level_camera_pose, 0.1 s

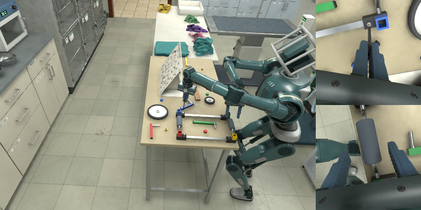R 514 956 1008, -2 91 -42, -100 1 5, 60. L 214 915 1107, 0 100 0, -88 0 48, 4. Base. Camera 1882, 2 66 75, 100 -4 0
R629739502498591458400501505060 L554729527500600500412500548004 B500500500

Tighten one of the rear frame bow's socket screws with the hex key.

R629739502498591458400500505063 L554729527500600500412500548000
